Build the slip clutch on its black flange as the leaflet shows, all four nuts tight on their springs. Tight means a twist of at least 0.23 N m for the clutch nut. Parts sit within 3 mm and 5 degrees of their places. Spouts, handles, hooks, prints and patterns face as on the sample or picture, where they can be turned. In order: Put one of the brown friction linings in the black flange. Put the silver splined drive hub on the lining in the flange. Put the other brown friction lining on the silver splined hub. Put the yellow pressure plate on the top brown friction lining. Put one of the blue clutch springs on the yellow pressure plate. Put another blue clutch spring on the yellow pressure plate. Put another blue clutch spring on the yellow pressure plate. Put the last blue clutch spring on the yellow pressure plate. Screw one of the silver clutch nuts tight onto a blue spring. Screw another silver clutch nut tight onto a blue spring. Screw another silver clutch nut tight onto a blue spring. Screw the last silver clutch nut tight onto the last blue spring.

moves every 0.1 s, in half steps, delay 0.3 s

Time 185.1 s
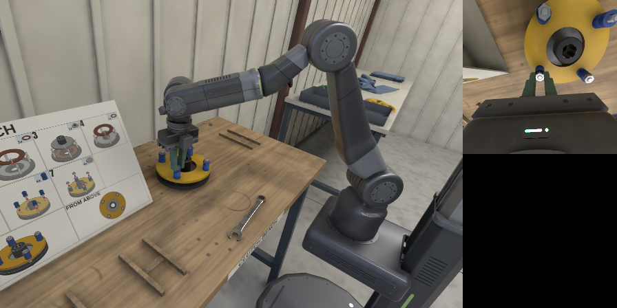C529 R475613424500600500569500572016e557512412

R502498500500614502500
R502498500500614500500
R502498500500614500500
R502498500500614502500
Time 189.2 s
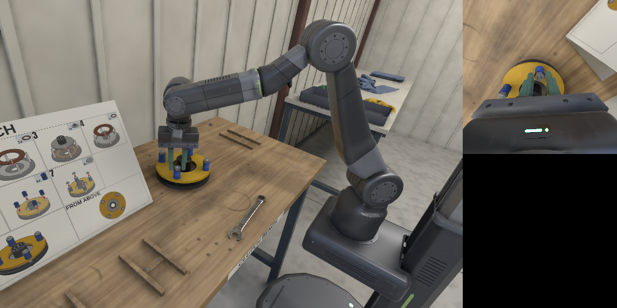C529 R475613424500600500405500470025e556512412

R502498500500390500500
R504498501500390500500
R504498503500390500500
R504498501500392500500
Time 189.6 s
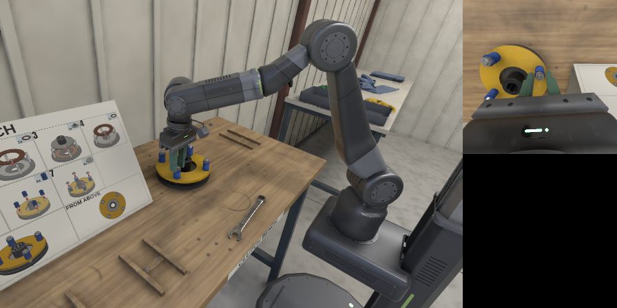C529 R475613424500600500459500409025e557512412

R502498500500392500500
R502498500502390502500
R502498500500390502500
R504496501500398500475
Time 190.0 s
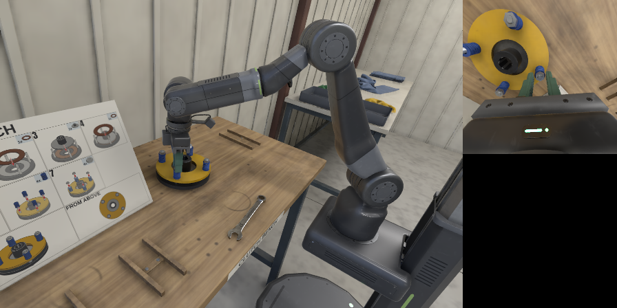C529 R475613424500600500540499408025e556512412

R504498501500436500500
R502498500500478500500
hold
hold
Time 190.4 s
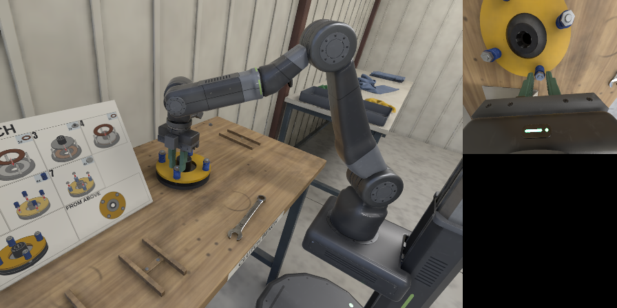C529 R475613424500600500594500466025e557512412

hold
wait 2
R502498500500548500500
R502498500500596500500
R502498500500612500500
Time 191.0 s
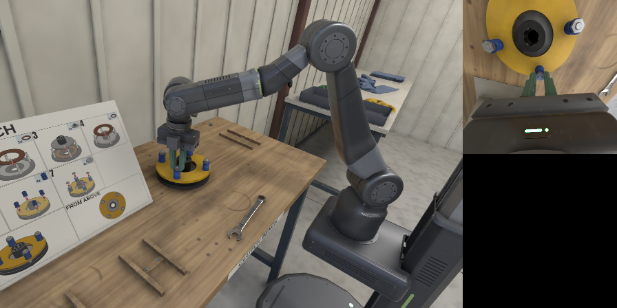C529 R475613424500600500597500476016e556512412

R502498500500614500500
R502498500500614500500
R502498500500614500500
R502498500500614500500
